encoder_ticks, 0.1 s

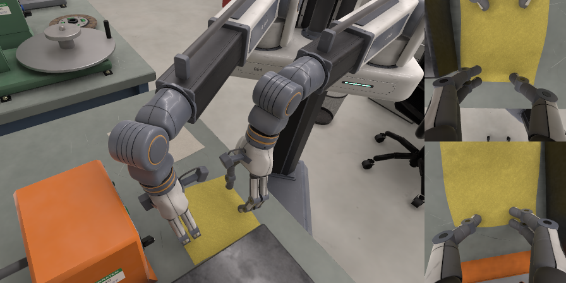R joints 14 85 191 11 -94 -54, 616 -269 885, -10 22 -97, 78 63 6, 48, tips 0 -33 145, 12 32 146, -12 32 146. L joints -35 87 111 0 -73 75, 536 -163 903, 20 -13 -97, -76 -65 -7, 48, tips 0 33 146, 12 -32 147, -12 -32 147. Torso joints 662. Camera 900 -182 1414, -70 -9 -70, -19 98 6
2211,3020,191,2169,976,1438,48,0,-33,145,12,32,146,-12,32,146,1655,3035,111,2045,1217,2896,48,0,33,146,12,-32,147,-12,-32,147,662

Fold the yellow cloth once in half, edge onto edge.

2211,3012,192,2168,984,1436,48,0,-33,145,12,32,146,-12,32,146,1655,3026,112,2045,1227,2896,48,0,34,146,12,-32,147,-12,-32,147,662
